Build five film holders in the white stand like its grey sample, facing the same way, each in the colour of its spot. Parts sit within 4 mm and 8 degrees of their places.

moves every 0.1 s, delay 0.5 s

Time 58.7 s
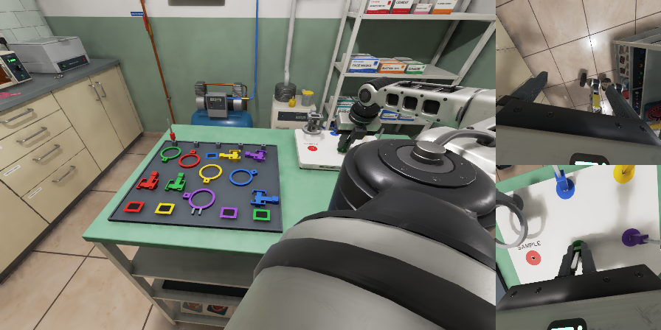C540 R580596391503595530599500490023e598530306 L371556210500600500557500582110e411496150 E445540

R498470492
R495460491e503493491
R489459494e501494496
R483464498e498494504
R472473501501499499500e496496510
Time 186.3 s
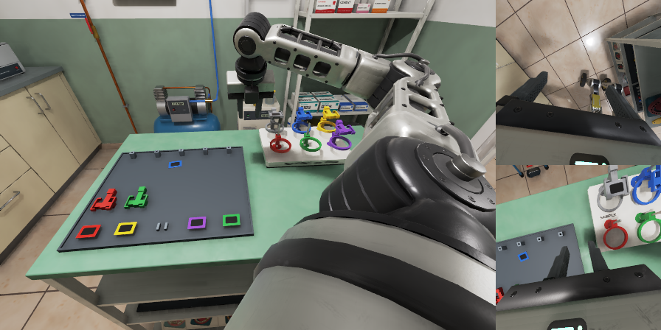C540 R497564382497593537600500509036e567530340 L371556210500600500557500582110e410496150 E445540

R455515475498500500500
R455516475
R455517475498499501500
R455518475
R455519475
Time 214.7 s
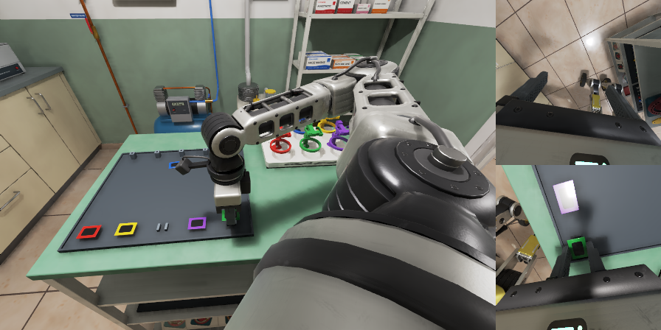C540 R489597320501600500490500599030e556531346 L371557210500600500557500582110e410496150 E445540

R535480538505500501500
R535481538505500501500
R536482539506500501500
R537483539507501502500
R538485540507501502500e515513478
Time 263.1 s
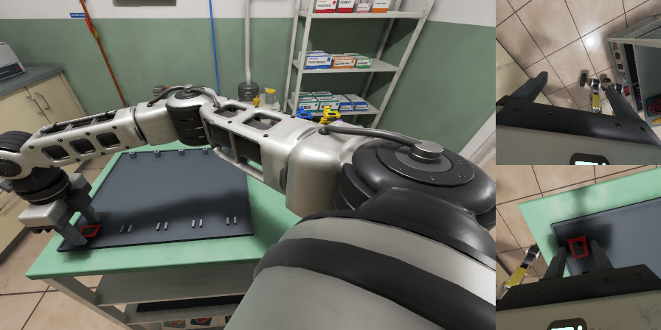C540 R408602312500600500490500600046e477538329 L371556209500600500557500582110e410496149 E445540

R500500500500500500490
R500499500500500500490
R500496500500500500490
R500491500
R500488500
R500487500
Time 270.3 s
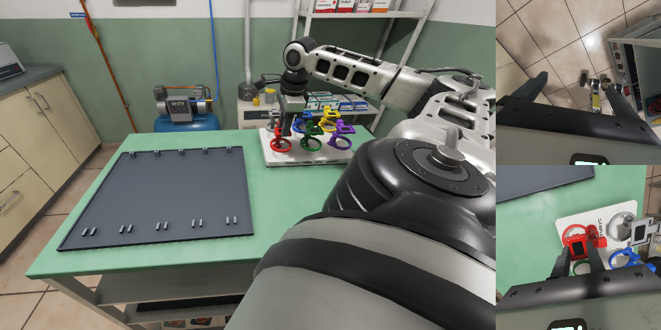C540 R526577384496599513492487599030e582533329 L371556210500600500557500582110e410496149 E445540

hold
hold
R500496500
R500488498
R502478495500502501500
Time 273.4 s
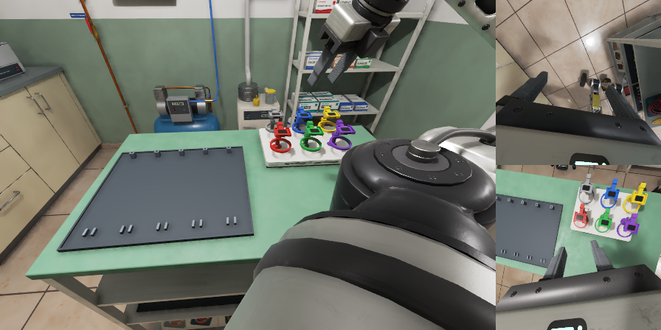C540 R538531356478588541588500547046e599524301 L371556210500600500557500582110e410496150 E445540

hold
hold
hold
hold
hold
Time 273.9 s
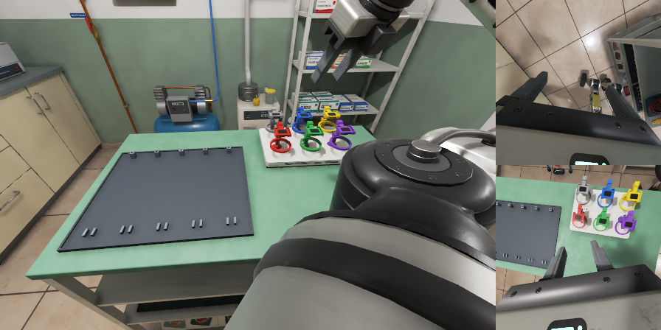C540 R538530355479588543590500543046e599524300 L371556210500600500557500582110e410496150 E445540

hold
hold
hold
hold
hold
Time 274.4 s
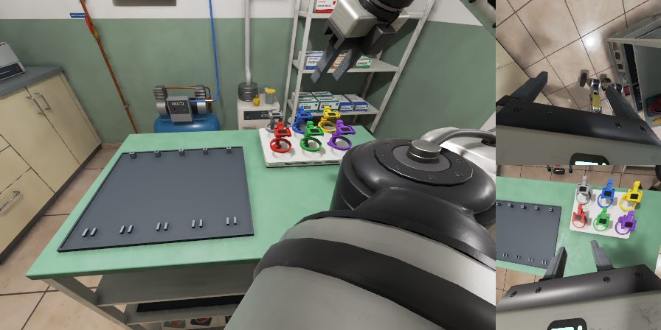C540 R538530355479588543590500544046e599524300 L371556210500600500557500582110e410496150 E445540

done
